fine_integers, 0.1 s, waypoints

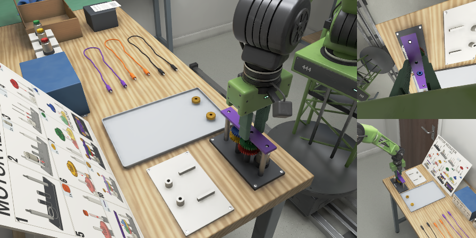R 733 137 90, 0 0 -100, 99 -15 0, 28. Camera 1102 401 514, -44 -62 -66, -80 60 -4
73345,13694,9002,23795,20496,33,2753

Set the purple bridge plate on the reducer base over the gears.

73318,13667,8115,23840,20523,19,0
